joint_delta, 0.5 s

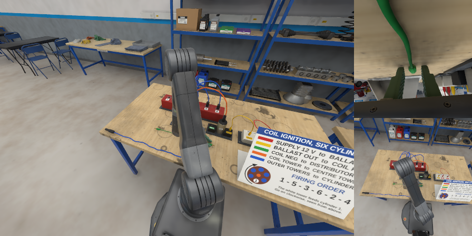R joints -36 51 119 -50 60 -9, 381 -3 17, 1 -81 -59, 100 1 0, 27. Torso joints 453. Base. Head 22 44. Camera -92 31 658, 67 26 -70, 37 -93 0

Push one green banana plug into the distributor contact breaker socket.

R500501501498499502473 B500500500
